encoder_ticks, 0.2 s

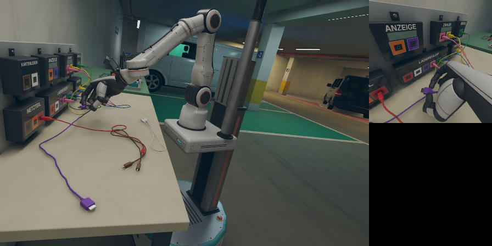R joints -9 -1 134 -83 38 143, 600 -26 923, 50 17 -85, 28 -96 -2, 5, tips 26 49 154, 28 85 157, 9 64 89, -14 61 79, -31 60 72. Torso joints 448. Base. Camera 652 869 1210, -50 -81 -31, -86 47 18
1950,2042,3574,1103,2486,3675,5,26,49,154,28,85,157,9,64,89,-14,61,79,-31,60,72,448,0,0,2048

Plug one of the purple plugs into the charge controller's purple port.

1955,2098,3519,1115,2592,3698,0,27,67,145,29,67,147,9,65,88,-15,61,79,-30,59,72,448,0,0,2048
